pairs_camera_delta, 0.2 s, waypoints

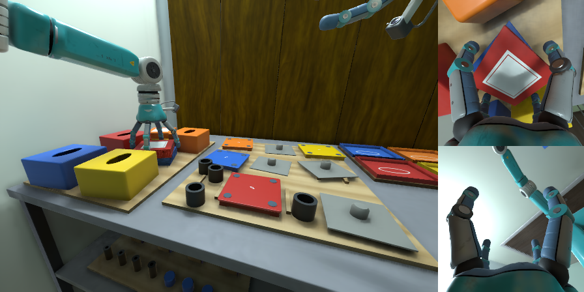R 140 -224 196, -97 -8 25, -26 20 -95, 126, tips 0 -70 123, 70 0 123, 0 70 123, -70 0 123. L -201 -4 532, 1 95 31, 100 -2 4, 126, tips 0 70 123, 69 0 123, 0 -69 123, -69 0 123. Base. Head 14 18. Camera 219, 0 -95 -31

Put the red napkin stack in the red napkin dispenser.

R: position x=+0 y=+0 z=+0 grip=-1 thumb thumb_x=+0 thumb_y=+0 thumb_z=+0 index index_x=+0 index_y=+0 index_z=+0 middle middle_x=+0 middle_y=+0 middle_z=+0 ring ring_x=+0 ring_y=+0 ring_z=+0 | L: grip=-11 thumb thumb_x=+0 thumb_y=-9 thumb_z=+0 index index_x=-8 index_y=+0 index_z=+0 middle middle_x=+0 middle_y=+8 middle_z=+0 ring ring_x=+8 ring_y=+0 ring_z=+0
